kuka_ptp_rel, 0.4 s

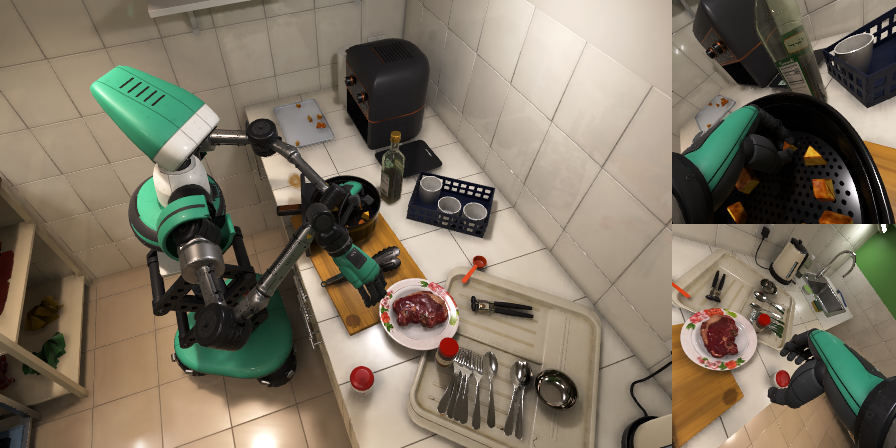R joints 122 93 -80 108 63 -109 58, 391 -532 262, -1 0 -100, 55 -84 0, 54, tips 15 12 124, 21 81 126, 4 81 126, -12 82 122, -27 84 109. L joints 98 -18 -98 55 51 -104 125, 556 -124 55, 23 3 -97, -60 -78 -17, 2, tips 14 -37 124, 24 -54 126, 6 -55 125, -10 -43 55, -22 -42 51. Torso joints 241. Base. Camera 171 -998 1123, 20 60 -77, 93 -36 -4

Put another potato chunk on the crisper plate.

L: GRIP(8.2)
L: SET_thumb({thumb_x -1.0, thumb_y 7.6, thumb_z 1.3})
L: SET_index({index_x 1.2, index_y -5.6, index_z 1.3})
L: SET_middle({middle_x 0.0, middle_y -6.5, middle_z 1.4})
